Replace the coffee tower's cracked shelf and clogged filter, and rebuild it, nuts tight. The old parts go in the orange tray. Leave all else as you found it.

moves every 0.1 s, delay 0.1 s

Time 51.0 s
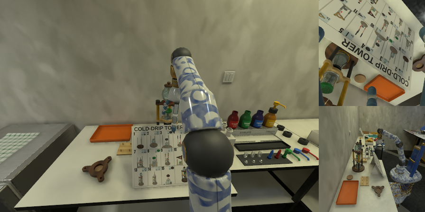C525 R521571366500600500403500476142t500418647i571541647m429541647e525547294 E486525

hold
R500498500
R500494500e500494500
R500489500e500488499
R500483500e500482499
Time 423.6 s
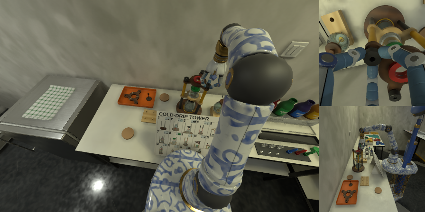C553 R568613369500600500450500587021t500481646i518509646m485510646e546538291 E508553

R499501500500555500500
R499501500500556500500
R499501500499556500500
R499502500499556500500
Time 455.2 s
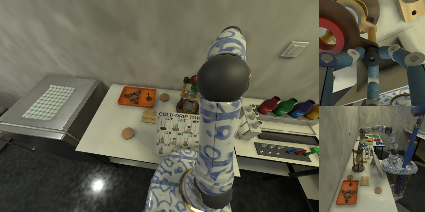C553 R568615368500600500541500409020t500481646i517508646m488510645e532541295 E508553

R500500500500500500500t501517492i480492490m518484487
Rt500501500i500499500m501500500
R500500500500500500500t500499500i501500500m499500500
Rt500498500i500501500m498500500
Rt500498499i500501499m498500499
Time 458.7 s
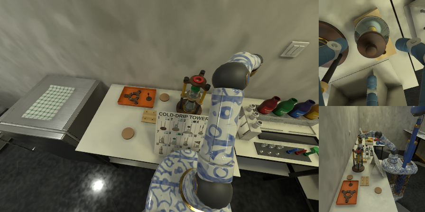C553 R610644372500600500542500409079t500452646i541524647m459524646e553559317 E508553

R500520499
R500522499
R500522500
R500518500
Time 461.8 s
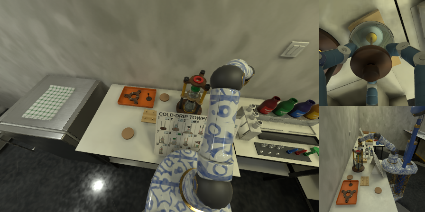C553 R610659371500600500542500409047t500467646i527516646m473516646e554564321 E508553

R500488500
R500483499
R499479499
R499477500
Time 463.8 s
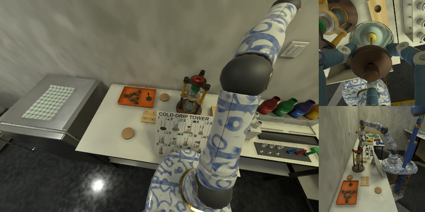C553 R598592365501600501560500420047t500467646i527516646m473516646e548544300 E508553

R470467496500495500500
R465472500500495500500
R462478504499495500500
R461485512499495501500
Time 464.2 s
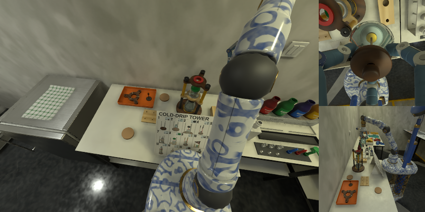C553 R587579363501600500565500424047t500467646i527516646m473516646e545541296 E508553

R461492519500496501500
R464500525500496501500
R468506529500495500500i467482481m532483482
R474511532500495500500
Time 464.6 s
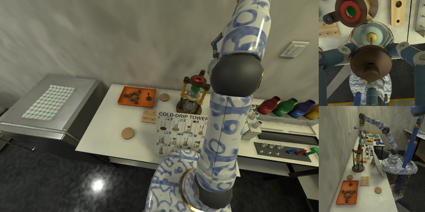C553 R569574370500600500571500429047t500467646i527516646m473516646e541544300 E508553

R480513531500496501500
R488512522500497501500
R494509513
R498504504501499500500
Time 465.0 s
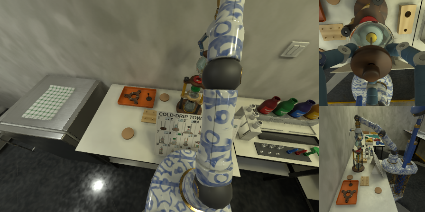C553 R560580382500600499575499434047t500467646i527516646m473516646e542552311 E508553

R499501501
hold
hold
hold
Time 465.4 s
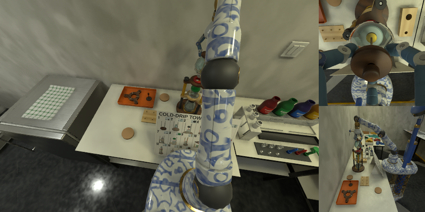C553 R559581384500600500576500435047t500467646i527516646m473516646e541553312 E508553

R499500500
R498501500
R498503500
R499504500
R500505500
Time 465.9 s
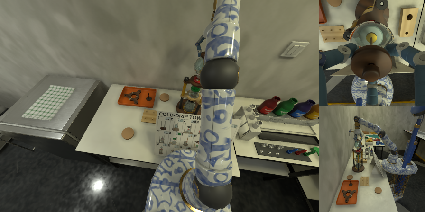C553 R559582384500600500576500435047t500467646i527516646m473516646e541553311 E508553

R500504499
R500503499
R500503499
R500504500
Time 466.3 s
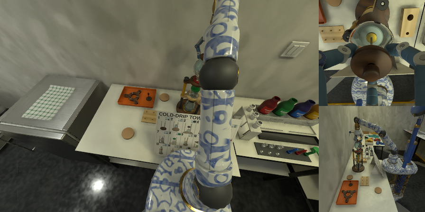C553 R558584384500600500576500435047t500467646i527516646m473516646e539552310 E508553

R500504500
R500505500
R500505499
R500504499
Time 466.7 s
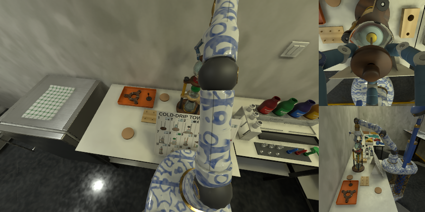C553 R558587384500600500576500435047t500467646i527516646m473516646e538551309 E508553

R500504500
R500505500
R500505499
R500504499
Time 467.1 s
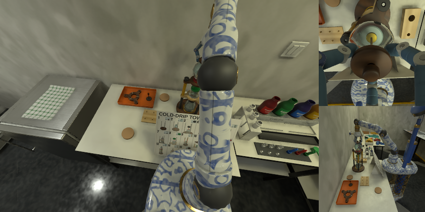C553 R558590384500600500576500435047t500467646i527516646m473516646e537550308 E508553

R500504500
R500505500
R500505500
R500503499
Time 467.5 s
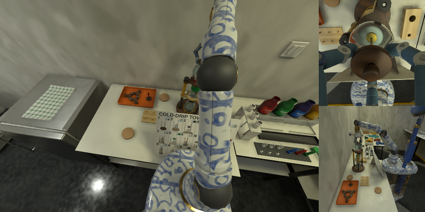C553 R558592384500600500576500435047t500467646i527516646m473516646e537550308 E508553

R500503499
hold
R500501500
R500499500
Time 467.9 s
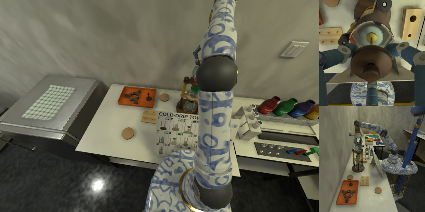C553 R558593384501600500576500435047t500467646i527516646m473516646e536549307 E508553

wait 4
Rt500525490i466482480m533483482
R501500500t500513496i481490493m518491493
R501500500500499501500t500500499i499500500m501500500
Rt500499500i501500500m499500500
Rt500499500i501501500m499501500
R500500500t500499500i501501500m499501500
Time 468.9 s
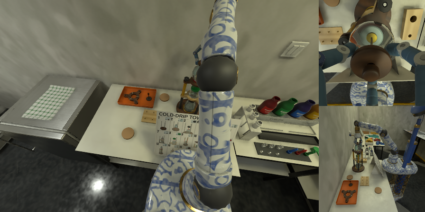C553 R559593384500600500576500435051t500465646i528517647m472517646e537549308 E508553

Rt500498500i502501500m499501500
Rt500491500i510505500m491505500
Rt500487501i513507500m487507500
Rt500490501m489506500
Rm494503500
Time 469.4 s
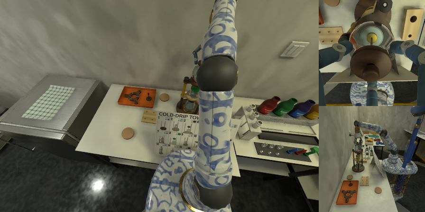C553 R559593384500600500576500435068t500457646i536521647m465521646e537549308 E508553

R500498500i502501500
R500492500
R500485500
R501477499
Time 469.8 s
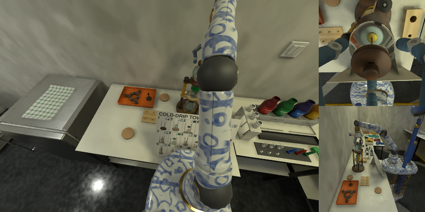C553 R559593384500600500576500435080t500452647i542524647m459524646e537550308 E508553

R501472499
R501473500
R500480498
R498488490
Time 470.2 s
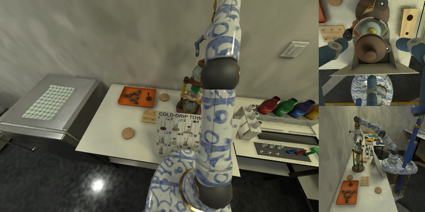C553 R559581384500600500576500435080t500452647i542524647m459524646e541553312 E508553

R497494479t500496500i503501500m496502500
R495495465t500490500i508504500m492505500
R494495456t500490500m491505500
R494495452i506504500
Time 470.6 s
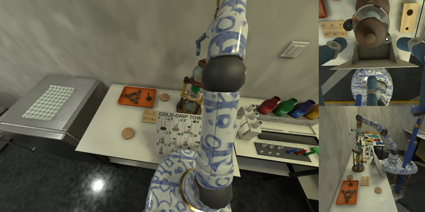C553 R558578378499600500576500435083t500450647i543525647m457525646e538545302 E508553

R495496457
R497497469
R498498482
R499499493
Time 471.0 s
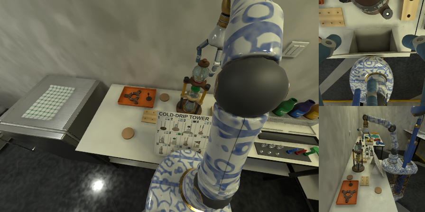C553 R556576360499600501576501435100t500442647i550529647m450529646e537535282 E508553

hold
hold
R500500500
hold
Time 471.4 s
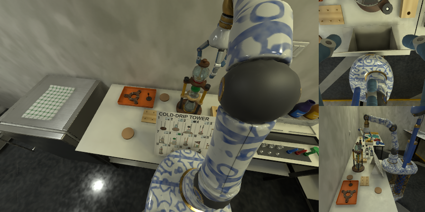C553 R555576357500600500576500435100t500442647i550529647m450529646e537534280 E508553

hold
hold
hold
hold
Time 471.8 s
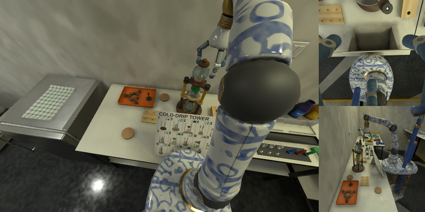C553 R555576357500600500576500435100t500442647i550529647m450529646e537534280 E508553

hold
hold
hold
hold
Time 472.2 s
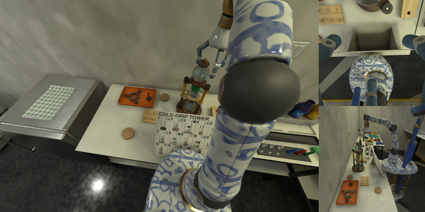C553 R555576357500600500576500435100t500442647i550529647m450529646e537534280 E508553

done
